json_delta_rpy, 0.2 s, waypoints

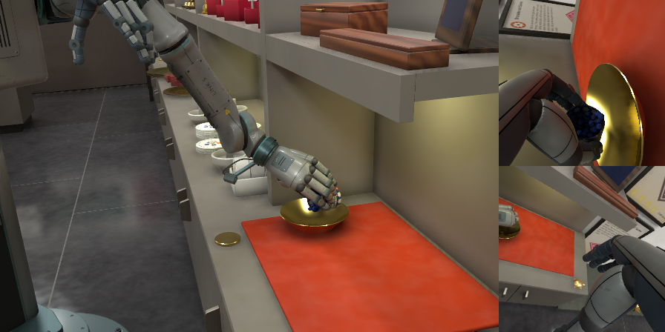R 499 0 864, 0 0 -100, 91 41 0, 93, tips 15 -10 122, 21 103 119, 4 105 123, -13 105 119, -28 101 98. L 631 367 521, 38 57 -73, -88 46 -10, 43, tips 15 -15 122, 21 -72 123, 4 -73 123, -12 -70 119, -28 -68 108. Camera 1102 -496 946, -57 76 -33, 81 58 -6

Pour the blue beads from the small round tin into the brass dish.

{"right": {"position": {"x": -0.2, "y": 0.0, "z": 0.1}}, "left": {"position": {"x": 1.6, "y": 1.2, "z": 0.0}, "rotation": {"roll": 4.1, "pitch": 0.2, "yaw": -2.8}, "grip": 0.30, "thumb": {"thumb_x": 1.4, "thumb_y": -25.5, "thumb_z": -6.2}, "index": {"index_x": -0.4, "index_y": 13.5, "index_z": -2.5}, "middle": {"middle_x": 0.3, "middle_y": 8.1, "middle_z": -2.0}, "ring": {"ring_x": 0.1, "ring_y": 1.3, "ring_z": 0.0}, "little": {"little_x": -0.1, "little_y": 0.2, "little_z": 0.0}}}
